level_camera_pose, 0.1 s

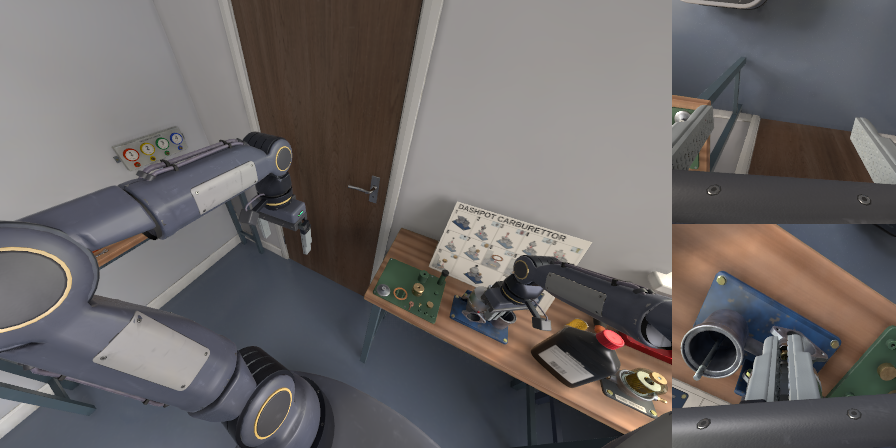R 457 645 301, 0 100 1, -100 0 -9, 6. L -123 404 377, 0 100 0, -90 0 44, 110. Base. Camera 742, 0 68 73, 100 0 0
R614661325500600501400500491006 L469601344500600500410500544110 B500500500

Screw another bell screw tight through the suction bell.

R614662325500600500402500517004
